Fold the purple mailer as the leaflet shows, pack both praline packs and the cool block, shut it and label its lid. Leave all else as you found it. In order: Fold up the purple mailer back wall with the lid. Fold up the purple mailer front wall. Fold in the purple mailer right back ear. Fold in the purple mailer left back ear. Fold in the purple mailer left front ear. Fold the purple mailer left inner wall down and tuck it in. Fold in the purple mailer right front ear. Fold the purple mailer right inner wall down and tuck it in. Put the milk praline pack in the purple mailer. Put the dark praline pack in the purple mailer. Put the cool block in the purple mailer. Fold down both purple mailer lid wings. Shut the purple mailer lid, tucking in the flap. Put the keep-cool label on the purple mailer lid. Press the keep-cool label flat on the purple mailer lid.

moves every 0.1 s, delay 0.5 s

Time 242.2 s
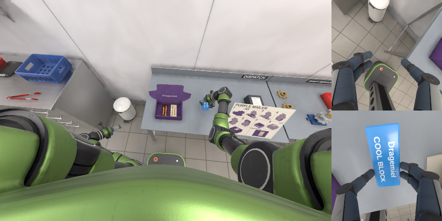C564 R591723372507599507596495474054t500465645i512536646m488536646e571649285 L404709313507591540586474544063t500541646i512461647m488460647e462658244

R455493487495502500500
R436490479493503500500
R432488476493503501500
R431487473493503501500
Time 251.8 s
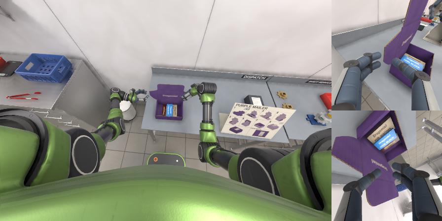C564 R538682371443581511453478415024t500479645i512520647m488520646e557657268 L460698386581535547551498414024t500521645i512480647m488480647e431647298

hold
hold
hold
hold
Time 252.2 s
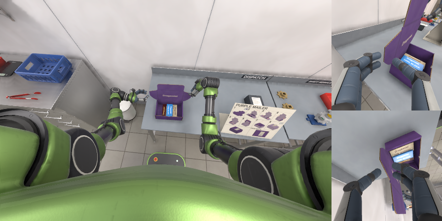C564 R553686382464593510465496406024t500479645i512520647m488520646e559654276 L460698386581535547551498414024t500521645i512480647m488480647e431647297

hold
L500498499
L500498499
hold
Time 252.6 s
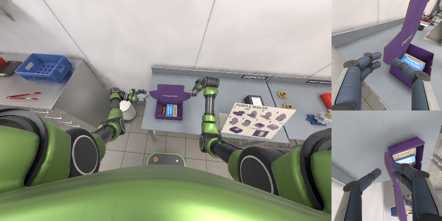C564 R555688383467594510467498406024t500479645i512520647m488520646e559654277 L460698386581535547551498414024t500521645i512480647m488480647e431648297

hold
R497508500 L508502503
R494518500 L516506508
R492526501 L523509512
R492526501 L524509512
R494519500 L518507508
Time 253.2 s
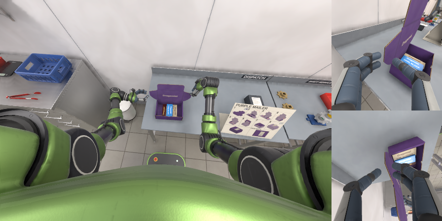C564 R555688383467594510467498406024t500479645i512520647m488520646e559654277 L460698386581535547551498414024t500521645i512480647m488480647e431648297

hold
R499503499501499500500
Rt500503500i500495500m500496500 Lt500497500i500504500m500504500
Rt500504500 Lt500496500i500505500m500505500
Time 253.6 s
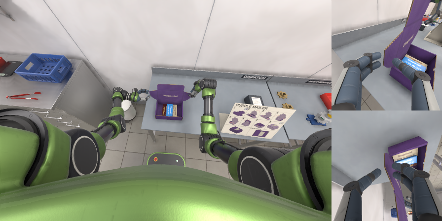C564 R553693384467594510467498406024t500479645i512520647m488520646e559654277 L464700389581535547551498414024t500521645i512480647m488480647e432646300

R500499499500500500500i500494499m500495500 Lt500496500i500505500
Rt500504500i500494499m500495500 Lt500496500i500505500m500505500
Rt500504500i500495500m500495500 Lt500496500i500505500m500505500
Rt500504500i500496500m500495500 Lt500496500i500505500m500505500
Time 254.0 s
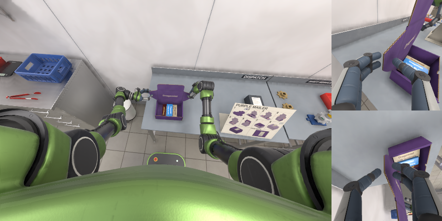C564 R552697384467594510467499405024t500479645i512520647m488520646e558655276 L468702390581535547551498414024t500521645i512480647m488480647e433644303

Rt500504500i500496500m500495500 Lt500496500i500505500m500505500
Rt500504500i500495500m500495500 Lt500496500i500505500m500505500
Rt500504500m500495500 Lt500496500i500505500m500503500
Rt500504500i500495500m500499500 Lt500501500i500505500m500500499
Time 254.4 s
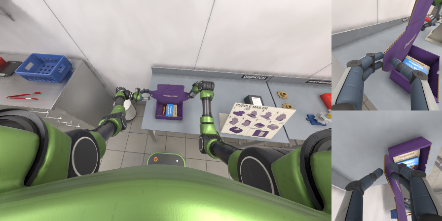C564 R552697384467594510468499405013t500484645i512513646m488515646e558655276 L468702390581535547551498414014t500516645i512485647m488485647e433644303

Rt500502499i500499499m500497498 Lt500497499i500502499m500504498
Rt500507496i500495497m500492496 Lt500492496i500505497m500509496
Rt500512494i500492496m500488495 Lt500486493i500508495m500512495
Rt500513494i500492496m500488495 Lt500486493i500509495m500512495
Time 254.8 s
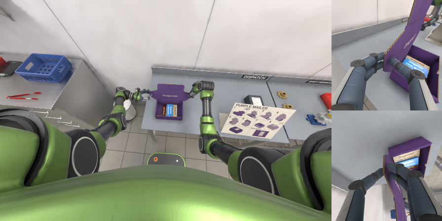C564 R552697384467594510468499405004t500488645i512508646m488510647e558655276 L468702390581535547551498414005t500513646i512491647m488489647e433644303

Ri500492496m500488495 Li500508496
L500498499501500500500
hold
hold
